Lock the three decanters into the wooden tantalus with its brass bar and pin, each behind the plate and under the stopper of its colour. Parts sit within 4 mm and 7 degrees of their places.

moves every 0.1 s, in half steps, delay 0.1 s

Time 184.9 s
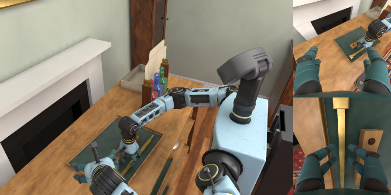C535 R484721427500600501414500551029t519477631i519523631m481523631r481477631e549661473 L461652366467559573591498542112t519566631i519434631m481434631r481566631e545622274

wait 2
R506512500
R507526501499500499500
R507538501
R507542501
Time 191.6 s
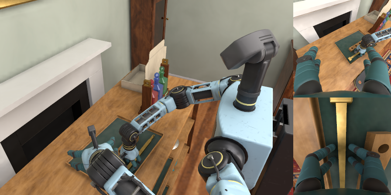C535 R484731427499600500414499551030t519477631i519523631m481523631r481477631e550657468 L462637366467559574591498542112t519566631i519434631m481434631r481566631e545610274

Rt500505500i500495500m500495500
Rt500505500i500495500m500495500r500505500
Rt500505500i500495500m500495500r500505500
Rt500505500i500495500m500495500r500505500
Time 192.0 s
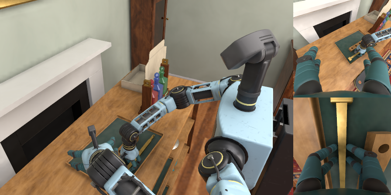C535 R484731427499600500414499551018t519482631i519517631m481517631r481481631e550657468 L462637366467559574591498542112t519566631i519434631m481434631r481566631e545610274

Rt500505500i500499500m500495500r500505500
Rt500501500m500499500r500502500
Rt500510496i500485494m500486494r500514494
Rt500519491i500471485m500472485r500527486
Rt500525486i500463476m500464476r500536477
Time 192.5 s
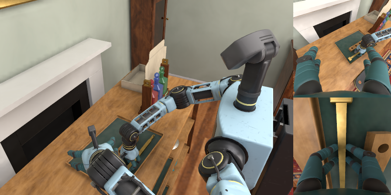C535 R484731427499600500414499551014t519484631i519515631m481515631r481484631e550657468 L462637366467559574591498542112t519566631i519434631m481434631r481566631e545610274

Ri500465478m500465478r500534479
Rr500534479
Rt500523488
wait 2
R508496497 L508498497
R510486495e489488468 L510488495e438512508
R510468495e489472468 L510470495e439494509
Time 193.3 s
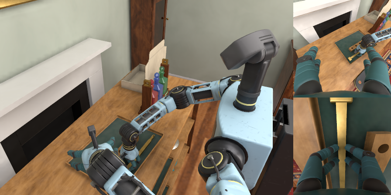C535 R484731427499600500414499551011t519486630i519513631m481513631r481486630e550657468 L462637366467559574591498542112t519566631i519434631m481434631r481566631e545610274

R510446493e491454469 L513452495e439478509
R511426491e488442472 L515436495e437472509
R512422490e488438472 L515434495e434472509
R511422488500496500500e485438469 L513438495e434472509
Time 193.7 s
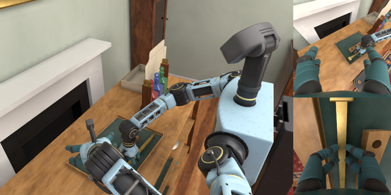C535 R483726428499600500415499552011t519486630i519513631m481514631r481486630e551651469 L461631366467559573591498542112t519566631i519434631m481434631r481566631e546604274

R512432487e486442468 L510448495e434474509
R511434486e486444468 L510450495e434476509
R514440485500494500500e488450466 L513454495e434478509
R514440485e488450466 L515454495e434478509
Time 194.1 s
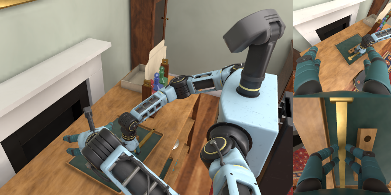C535 R483716428499600500415499552011t519486630i519513631m481514631r481486630e550642470 L461621366467559574591498542112t519566631i519434631m481434631r481566631e546595274

R515442484e489450465 L515454495e432478508
R514442483500494500500e488448464 L515454495e432476508
R515450481e487452461 L513462495e432476508
Re489468459 Le432490508
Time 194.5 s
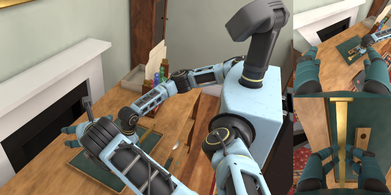C535 R484708428499600500415499552011t519486630i519514631m481514631r481486630e550634470 L461613366467559574591498542112t519566631i519434631m481434631r481566631e546587274

hold
hold
hold
hold
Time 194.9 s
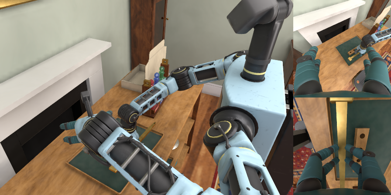C535 R484705427500600500414500552011t519486630i519513631m481514631r481486630e551631469 L461610366467559574591498542112t519566631i519434631m481434631r481566631e546582274

R510478495500494500500
R506466508500492500500
R501446531501488501500
R497426550501486501500
